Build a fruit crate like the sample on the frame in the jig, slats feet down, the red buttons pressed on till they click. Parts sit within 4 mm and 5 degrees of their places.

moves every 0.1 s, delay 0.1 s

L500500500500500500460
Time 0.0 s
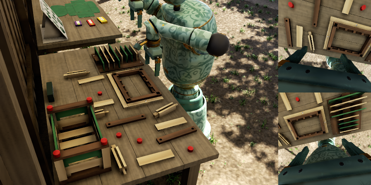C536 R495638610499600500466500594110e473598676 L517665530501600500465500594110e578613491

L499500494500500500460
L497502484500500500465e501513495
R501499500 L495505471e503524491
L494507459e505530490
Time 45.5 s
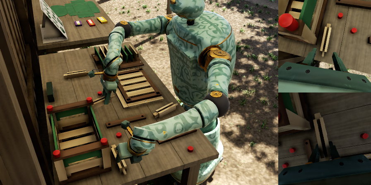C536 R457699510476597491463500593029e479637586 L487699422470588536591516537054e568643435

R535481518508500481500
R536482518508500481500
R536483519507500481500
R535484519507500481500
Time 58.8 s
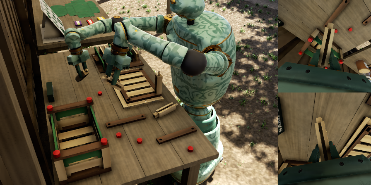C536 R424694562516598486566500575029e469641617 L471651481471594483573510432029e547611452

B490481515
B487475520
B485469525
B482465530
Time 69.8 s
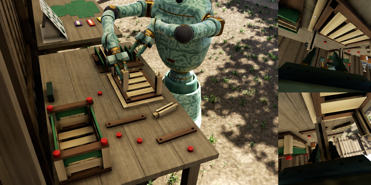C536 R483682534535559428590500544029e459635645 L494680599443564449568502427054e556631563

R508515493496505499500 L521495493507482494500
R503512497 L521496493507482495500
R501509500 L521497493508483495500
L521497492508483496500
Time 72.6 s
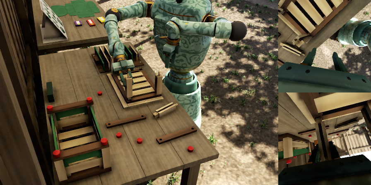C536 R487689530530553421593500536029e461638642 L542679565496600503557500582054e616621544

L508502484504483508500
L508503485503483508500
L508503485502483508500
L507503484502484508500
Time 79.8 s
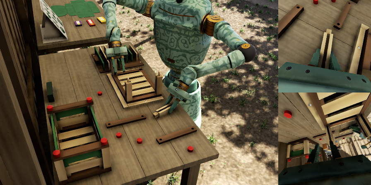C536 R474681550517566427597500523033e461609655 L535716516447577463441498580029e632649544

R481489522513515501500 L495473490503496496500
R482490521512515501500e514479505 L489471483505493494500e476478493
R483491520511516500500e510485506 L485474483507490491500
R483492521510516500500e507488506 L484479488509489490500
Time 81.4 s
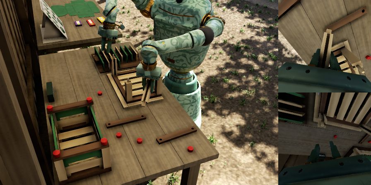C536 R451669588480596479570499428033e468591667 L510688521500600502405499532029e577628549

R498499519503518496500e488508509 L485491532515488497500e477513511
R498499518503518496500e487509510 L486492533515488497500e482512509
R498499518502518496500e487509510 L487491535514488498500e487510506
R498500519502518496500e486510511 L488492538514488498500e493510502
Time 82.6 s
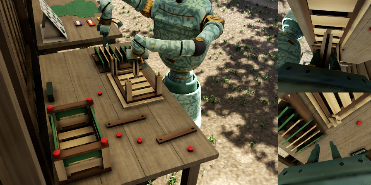C536 R449670610489599500493500400033e452604682 L495678574488579561402500480029e573645549

R500504514500519498500 L506502557511492504500
R500504514500519498500 L510505555509493504500
R500504513499518498500 L514509549507495503500
R500505513499518498500 L516514543505496502500
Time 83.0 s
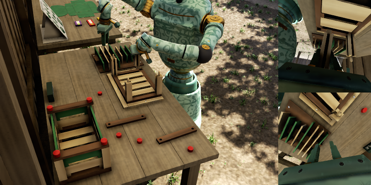C536 R449672616493600502466500406033e450606687 L497678598476567570406500467029e581653546

R500506513499518498500e492513511 L513517529
R500506512500519498500 L509517516
R500507511499519499500 L504513507
R500508510499518499500 L502509502
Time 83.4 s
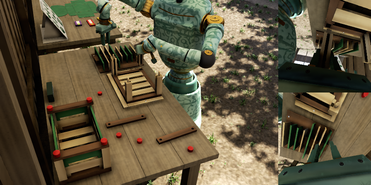C536 R449674621496600502444500417033e447610692 L502684611472564572407500464029e585659546

R500508510499518499500 L501504500
R500509509499519499500 L500501500500500500500
R500511508499519499500
R499514508499519499500
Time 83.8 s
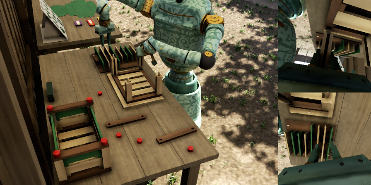C536 R449679626498600501421499439033e445613697 L503687612472564572407500464029e585661546

R499519507499518499500
R499524506500516500500
R500524504500510500500
R500520502
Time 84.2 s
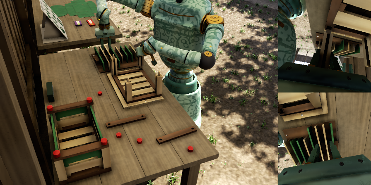C536 R448687629499600500407500462033e443618699 L503687612472564572407501464029e585661546

R500514501500501500500
R500508500
R501503500
hold
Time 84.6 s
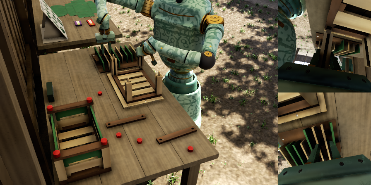C536 R448694629500600500406500466033e442622699 L503687612472564572407501464029e585661546

hold
hold
L501501501500501500500
L501504501500502500500
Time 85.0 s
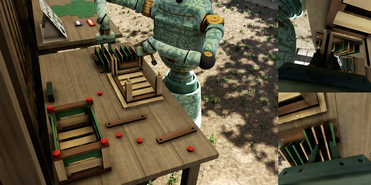C536 R448694629500600500406500466033e442622699 L503687612473564572407500464029e585661546

L501505501
R500500500 L500505501
L500506501
L500506500
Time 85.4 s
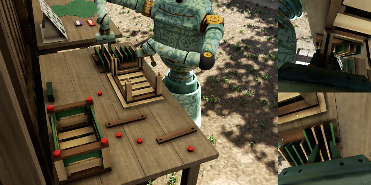C536 R448694629500600500406500466033e442622699 L503690612474564573406501466029e585662547

L501505500
L501505500
L500503501
hold
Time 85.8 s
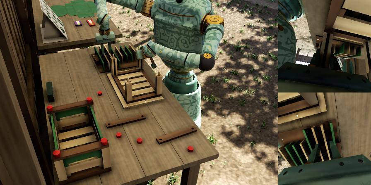C536 R448694629500600500406500466033e442622699 L503692612474564573406501465029e585664547

hold
hold
R497500510499500500491 L501504500
R492500520e499509524 L501507500
R487502530500500500500e500513530 L500508501
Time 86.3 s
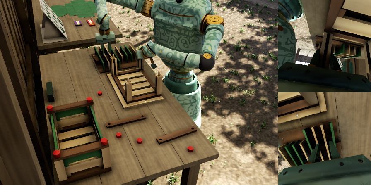C536 R448694629500600500406500466031e442622701 L503692612474564573406501465029e585664547

R486507533e501516534 L500506501500500500517
R489516527
R493524517
R497525508e499516504
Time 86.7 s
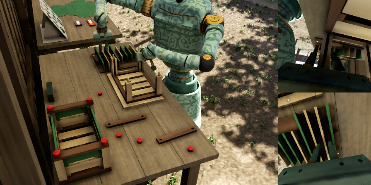C536 R443698643500600500406500466024e443629714 L503695612474563573406501465046e585666548

R499519501e498512501 L501499499
R500513500e498509497 L503494494
R501507500e499503498 L505487487500500500508e506489495
R501503500 L508481480
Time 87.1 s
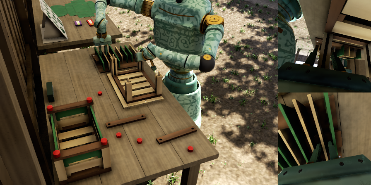C536 R442707645500600500406500466024e442634715 L503695611474563573406500465046e586665547

R501500500500500500476 L511477476498502500500
L515483476495506498500
L517488477492510497500
L521495479490512497500
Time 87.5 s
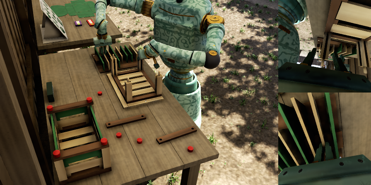C536 R442708645500600500406500466007e442634714 L508687601477566571405500469054e590658544

R500498501 L524501481488513497500
R500489501 L526506483488514498500
R499478499 L526508485488514498500
R496465494499500501500 L526509486488513499500
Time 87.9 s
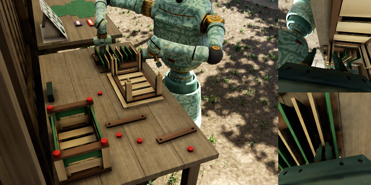C536 R442707645500600501406500466007e442634715 L516686594490576564401500485054e593651543

R493458487 L525509486489513499500
R492458474500500502500 L522508488491511500500
R494464461499500503500 L517507491494507500500
R498469453499500503500 L511505494496504500500
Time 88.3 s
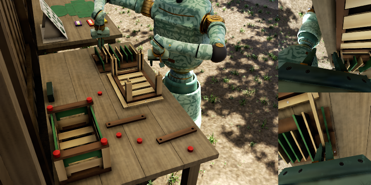C536 R439690639499600500406499466007e442627711 L528691587502587550400500506054e597648542

R503473451499500503500e504478454 L507502497
R507476450498500503500 L504500499
R511478449498500503500
R515481450498500503500
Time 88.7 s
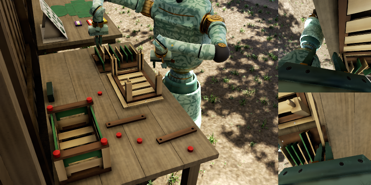C536 R439678618494600499406494466007e444618691 L531692585504588547400500509054e599648541

R517482451498500504500
R520483451498500504500
R523485451498500503500
R526486452498500503500
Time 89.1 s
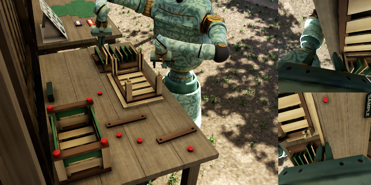C536 R446670596489599497407489466007e450614670 L531692585504588547400500509054e599648541

R528487455498500503500
R532488457498500503500
R535491459498500503500
R538495465499500503500
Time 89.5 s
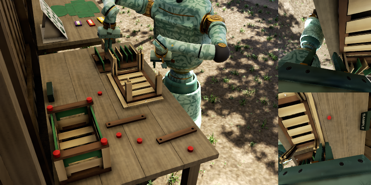C536 R458664576485599495407484467007e463612651 L531692585504588547400500509054e599648541

R538500473499500503500
R529506486
R518511495
R508511500
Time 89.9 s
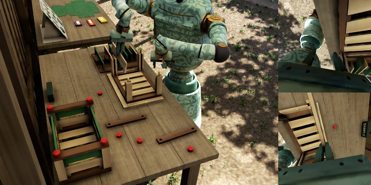C536 R473664564481598494408480467007e475612639 L531692585504588547400500509054e599648541

R503509501
hold
hold
hold
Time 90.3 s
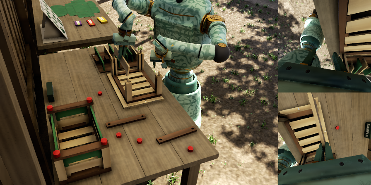C536 R475668563481598493408480467007e474614639 L531692585504588547400500509054e599648541

R499505501499499500500
R498511501498499500500
R499514500498500500500
R500512500
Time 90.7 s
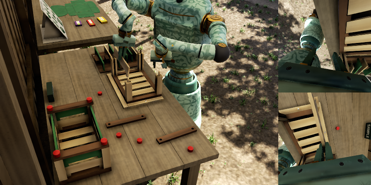C536 R475670564481598492408480466007e472615639 L531692585504588547400500509054e599648541

R501508500
R501505501
R500503503
R499502504
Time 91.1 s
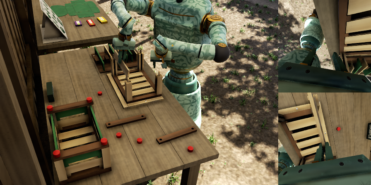C536 R475675563481598491408480467007e471618639 L531692585504588547400500509054e599648541

R499501503501500501500
R501502501502500501500
R504502500
R505502501
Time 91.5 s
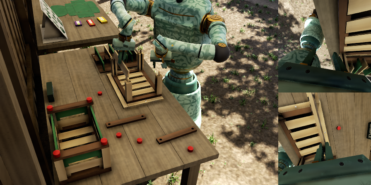C536 R475676564481598492408479466007e471618639 L531692585504588547400500509054e599648541

R502502500502500496500
R498502498504500491500
R496504497504500488500
R495504498504500488500
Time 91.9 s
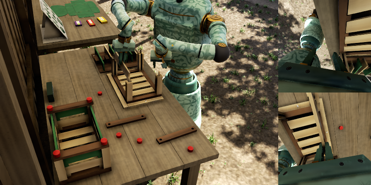C536 R475677564487599496407486466007e472620638 L531692585504588547400500509054e599648541

R496503500502500492500
hold
hold
hold
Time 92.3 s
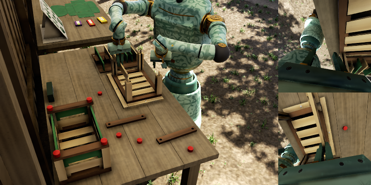C536 R473679563499600499406498466007e472623636 L531692585504588547400500509054e599648541

R500507500
R500516501
R500524501
R500529500
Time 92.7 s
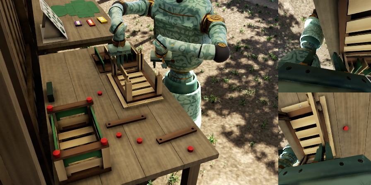C536 R473682563498600499406498466007e471625636 L531692585504588547400500509054e599648541

R501530500
R501530501
R500527501
R500523501500500500500
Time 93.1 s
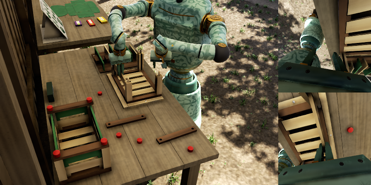C536 R474695563498600499406498465007e470632635 L531692585504588547400500509054e599648541

R501517500
R501511500500500500517
hold
hold
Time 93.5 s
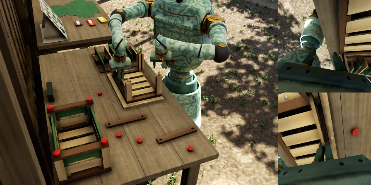C536 R474703563498600500406498465012e470637635 L531692585504588547400500509054e599648541

R500500501
R500498501
R500489500
R500480500
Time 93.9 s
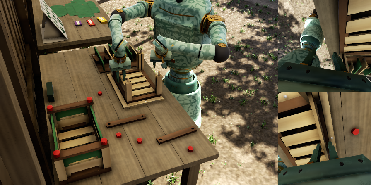C536 R474704563498600500406498465024e469637635 L531692585504588547400500509054e599648541

R495473500
R487471501
R473474508
R462480516
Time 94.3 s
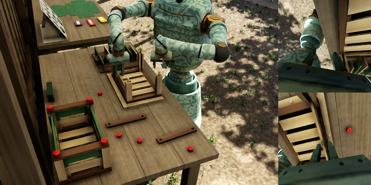C536 R471693563498600499406498466024e470631636 L531692585504588547400500509054e599648541

R459485526
R461487533
R465490539
R468492543
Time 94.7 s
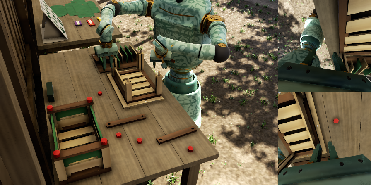C536 R454686573498600499406498466024e460627646 L531692585504588547400500509054e599648541

R472495545
R476495547
R481497549
R485499552
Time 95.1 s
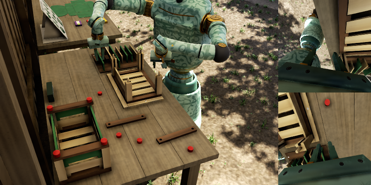C536 R443684590499600499406498466024e449623665 L531692585504588547400500509054e599648541

R490502553e487496550
R496504552
R504509547
R510514540
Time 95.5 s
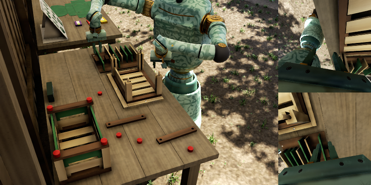C536 R437684613499600499406499466024e443623688 L531692585504588547400500509054e599648541

R509518525
R505518511
R502514502
R501509500
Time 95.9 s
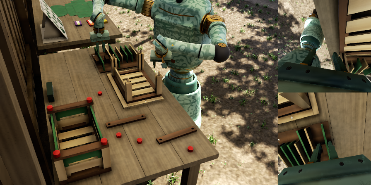C536 R440692627499600499406499465024e441626699 L531692585504588547400500509054e599648541

R501503500
hold
hold
R497500510 L508502494497503500500
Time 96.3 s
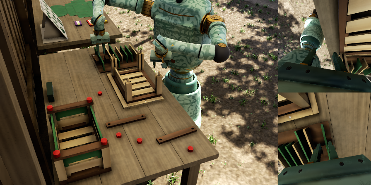C536 R440694627499600500406499466024e441628698 L531692585504588547400500509054e599648541

R492501520 L516505487494506500500
R488503529 L522507483491510501500
R486507533500500501500 L524508481489513502500
R489516527 L524508480488514503500e519503499
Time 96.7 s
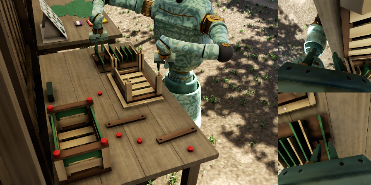C536 R437695634500600500406499466024e441629706 L537694580507592539402500518054e603647541

R493524517 L523508479487514504500
R497525507 L523508479487515504500
R499520502 L523508480488515504500
R500513501 L523508480489515505500
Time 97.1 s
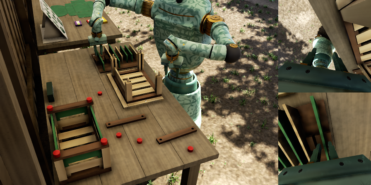C536 R434705642499600500406499465024e441634713 L548699570507598517409499541054e613648540

R501507500 L522507481489514506500
R501503500 L521507483491511505500
L518505486494507503500
L511503492497504502500
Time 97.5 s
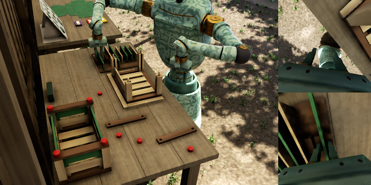C536 R434708642499600500406499465024e441636712 L557702562501600502418499557054e625651542

hold
hold
R500500500500501500476
L500499500
